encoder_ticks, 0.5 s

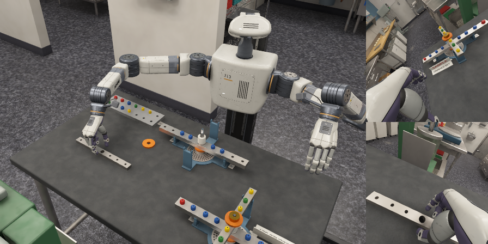R joints 91 65 -86 78 89 -54 29, 664 -414 33, 5 30 -95, 99 -17 0, 27, tips 15 18 124, 15 76 126, 6 44 74, -10 40 66, -22 39 59. L joints 95 64 -57 95 77 -95 27, 557 383 212, 0 0 -100, -100 0 0, 96, tips 15 12 123, 21 -106 124, 4 -106 125, -13 -107 122, -28 -104 102. Torso joints 545. Base. Camera 1465 308 971, -73 -32 -61, -41 91 2
3080,2782,1072,2935,3056,1428,2382,27,15,18,124,15,76,126,6,44,74,-10,40,66,-22,39,59,3134,2777,1399,3130,2925,967,2350,96,15,12,123,21,-106,124,4,-106,125,-13,-107,122,-28,-104,102,545,0,0,2048

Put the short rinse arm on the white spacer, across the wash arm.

3057,2785,1068,2944,3042,1460,2398,18,15,24,124,15,68,126,6,44,73,-10,40,65,-21,39,59,3133,2777,1399,3130,2926,967,2350,96,15,12,123,21,-106,124,4,-106,125,-13,-107,122,-28,-104,102,545,0,0,2048
